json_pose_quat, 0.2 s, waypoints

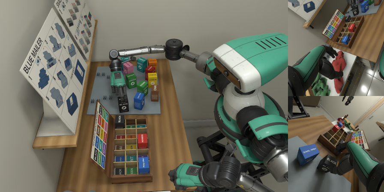R 550 -317 118, -2 16 -99, -7 99 16, 56, tips 15 12 124, 24 82 125, 6 82 125, -10 40 66, -21 39 59. L 376 297 243, 0 0 -100, -77 64 0, 60, tips 15 -9 125, 24 -84 126, 6 -84 125, -10 -40 66, -21 -39 59. Base. Camera 571 683 1026, -10 -73 -68, -99 14 -1
{"right": {"position": [0.550, -0.317, 0.118], "rotation": [0.006, 0.035, -0.996, -0.079], "gripper": 0.056, "thumb": [0.015, 0.012, 0.124], "index": [0.024, 0.082, 0.125], "middle": [0.006, 0.082, 0.125], "ring": [-0.010, 0.040, 0.066], "little": [-0.021, 0.039, 0.059]}, "left": {"position": [0.376, 0.297, 0.243], "rotation": [0.000, -0.423, 0.906, 0.001], "gripper": 0.060, "thumb": [0.015, -0.009, 0.125], "index": [0.024, -0.084, 0.126], "middle": [0.006, -0.084, 0.125], "ring": [-0.010, -0.040, 0.066], "little": [-0.021, -0.039, 0.059]}, "base": [0.000, 0.000, 0.000]}

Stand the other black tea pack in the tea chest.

{"right": {"position": [0.551, -0.317, 0.115], "rotation": [0.002, 0.030, -0.997, -0.074], "gripper": 0.055, "thumb": [0.015, 0.011, 0.124], "middle": [0.007, 0.082, 0.125], "ring": [-0.010, 0.040, 0.065]}, "left": {"position": [0.376, 0.296, 0.243], "rotation": [-0.002, -0.418, 0.908, 0.000], "middle": [0.006, -0.083, 0.125], "ring": [-0.010, -0.040, 0.065]}, "base": [0.000, 0.000, 0.001]}
